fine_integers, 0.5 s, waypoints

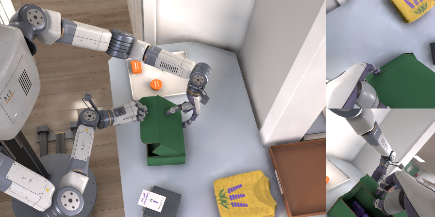R 446 187 1050, 44 35 -83, 65 52 56, 8, tips 15 34 125, 23 57 125, 6 56 125, -10 40 66, -22 39 59. L 580 246 978, -64 -50 -58, -62 -10 78, 95, tips 15 8 124, 23 -102 125, 6 -104 125, -10 -40 66, -22 -39 60. Base. Camera 717 -521 2443, -12 47 -87, 96 28 2
44641,18661,105027,12028,25080,7695,780,1532,3382,12490,2313,5701,12504,587,5623,12450,-980,4028,6603,-2151,3944,5932,57964,24590,97816,18090,-12634,-3319,9550,1505,760,12389,2343,-10197,12514,643,-10381,12510,-962,-4039,6560,-2154,-3870,5952,0,0,0

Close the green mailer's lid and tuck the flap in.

46082,19080,100527,11199,23319,10421,1469,1342,3388,12288,2416,6106,12504,643,6529,12618,-988,4026,6590,-2103,3936,5891,57772,24534,97616,18341,-12870,-3114,9263,1552,514,12405,2338,-10114,12525,645,-10126,12594,-967,-4049,6544,-2108,-3896,5965,11,-38,3
